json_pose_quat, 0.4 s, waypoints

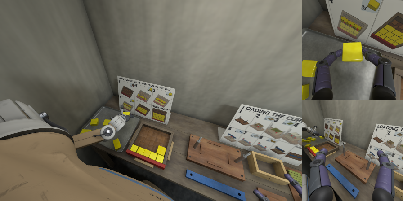R 359 -274 259, 63 77 -14, 77 -63 -1, 126, tips 0 -74 146, 0 74 147. L 403 476 72, 62 43 -66, 57 -82 0, 45, tips 0 30 146, 0 -32 146. Base. Head 33 45. Camera 81 44 730, 59 39 -71, 55 -84 0
{"right": {"position": [0.359, -0.274, 0.259], "rotation": [0.285, -0.682, -0.320, -0.592], "gripper": 0.126, "thumb": [0.000, -0.074, 0.146], "index": [0.000, 0.074, 0.147]}, "left": {"position": [0.403, 0.476, 0.072], "rotation": [0.123, -0.870, -0.271, -0.392], "gripper": 0.045, "thumb": [0.000, 0.030, 0.146], "index": [0.000, -0.032, 0.146]}, "base": [0.000, 0.000, 0.000], "head": [0.576, 0.784]}

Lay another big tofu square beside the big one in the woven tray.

{"right": {"position": [0.359, -0.275, 0.259]}, "left": {"position": [0.391, 0.419, 0.086], "rotation": [0.031, -0.907, -0.072, -0.414], "gripper": 0.031, "thumb": [0.000, 0.021, 0.144], "index": [0.000, -0.018, 0.143]}}
